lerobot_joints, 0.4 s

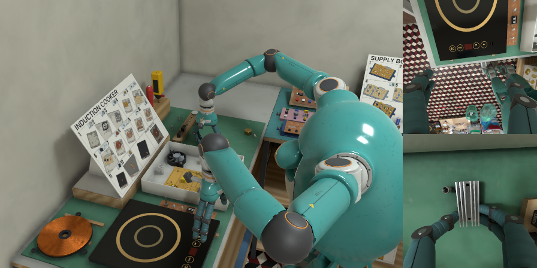R joints 84 71 -83 94 -88 72 -134, 495 -306 28, 1 1 -100, 100 -8 0, 32, tips 0 -26 145, 12 23 147, -12 23 146. L joints 91 93 -64 128 -72 90 -48, 346 289 198, 0 -1 -100, -26 -96 1, 126, tips 0 75 145, 12 -74 147, -12 -74 147. Torso joints 470. Base. Camera 205 1040 976, 19 -81 -55, -97 -23 1
{"right_j1.pos": 84.4, "right_j2.pos": 70.8, "right_j3.pos": -83.1, "right_j4.pos": 94.3, "right_j5.pos": -87.5, "right_j6.pos": 72.2, "right_j7.pos": -134.1, "right_grip.pos": 25, "right_thumb_x.pos": 0.0, "right_thumb_y.pos": -26.2, "right_thumb_z.pos": 145.3, "right_index_x.pos": 11.5, "right_index_y.pos": 22.7, "right_index_z.pos": 146.8, "right_middle_x.pos": -11.5, "right_middle_y.pos": 22.6, "right_middle_z.pos": 146.5, "left_j1.pos": 91.0, "left_j2.pos": 93.5, "left_j3.pos": -64.1, "left_j4.pos": 128.4, "left_j5.pos": -72.0, "left_j6.pos": 89.7, "left_j7.pos": -48.1, "left_grip.pos": 100, "left_thumb_x.pos": 0.0, "left_thumb_y.pos": 75.1, "left_thumb_z.pos": 145.4, "left_index_x.pos": 11.5, "left_index_y.pos": -74.1, "left_index_z.pos": 146.5, "left_middle_x.pos": -11.5, "left_middle_y.pos": -74.1, "left_middle_z.pos": 146.5, "t1.pos": 469.9, "forward.pos": 0.0, "left.pos": 0.0, "turn_left.pos": 0.0}

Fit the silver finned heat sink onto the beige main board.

{"right_j1.pos": 88.3, "right_j2.pos": 72.6, "right_j3.pos": -82.8, "right_j4.pos": 95.4, "right_j5.pos": -84.5, "right_j6.pos": 75.8, "right_j7.pos": -134.3, "right_grip.pos": 12, "right_thumb_x.pos": 0.0, "right_thumb_y.pos": 1.8, "right_thumb_z.pos": 134.1, "right_index_x.pos": 11.5, "right_index_y.pos": 1.5, "right_index_z.pos": 138.5, "right_middle_x.pos": -11.5, "right_middle_y.pos": 2.5, "right_middle_z.pos": 139.1, "left_j1.pos": 90.6, "left_j2.pos": 93.3, "left_j3.pos": -64.4, "left_j4.pos": 128.3, "left_j5.pos": -72.2, "left_j6.pos": 89.5, "left_j7.pos": -48.2, "left_grip.pos": 100, "left_thumb_x.pos": 0.0, "left_thumb_y.pos": 75.1, "left_thumb_z.pos": 145.4, "left_index_x.pos": 11.5, "left_index_y.pos": -74.1, "left_index_z.pos": 146.5, "left_middle_x.pos": -11.5, "left_middle_y.pos": -74.1, "left_middle_z.pos": 146.5, "t1.pos": 471.4, "forward.pos": -0.1, "left.pos": -0.1, "turn_left.pos": 0.0}
